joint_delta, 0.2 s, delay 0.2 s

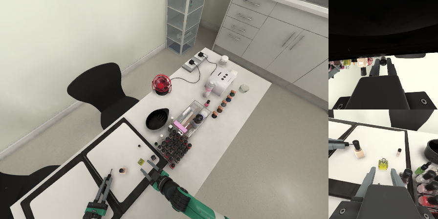R joints -43 -9 97 -10 -35 12, 315 67 53, 65 48 -59, 59 -81 -1, 40. L joints 59 -9 74 -104 74 -111, 310 277 28, 88 -34 -33, 36 93 0, 17. Torso joints 286. Base. Camera 261 -18 763, 44 -13 -89, -28 -96 0

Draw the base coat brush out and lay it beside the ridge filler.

R487432635485467512500 L500501496501499496483 B500500500
